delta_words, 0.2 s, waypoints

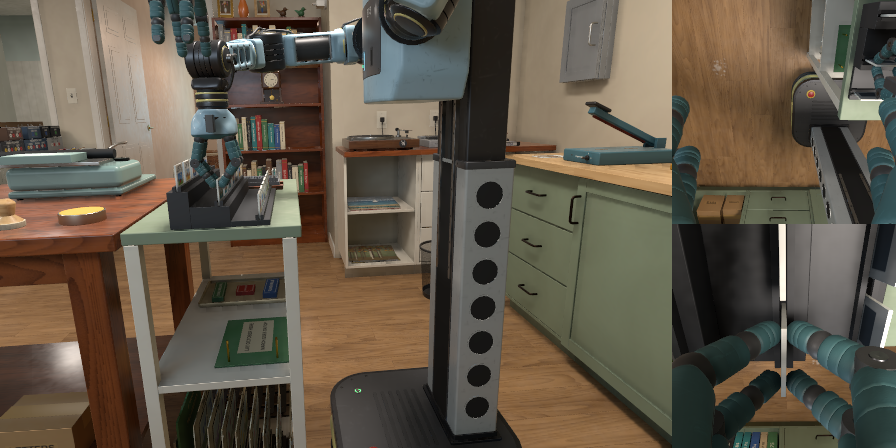R -230 116 853, 0 100 0, 99 0 10, 2, tips 19 -9 131, 19 9 131, -19 8 131, -19 -9 131. L -215 -108 675, 0 100 0, -10 0 99, 112, tips 19 66 131, 19 -66 131, -19 -66 131, -19 66 131. Base. Camera 1005, -1 24 97, 100 2 0

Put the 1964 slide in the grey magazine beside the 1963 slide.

R left 1 up 29 away 1 close 2t500502500i500498500m500499500r500499500 L right 0 B500500500
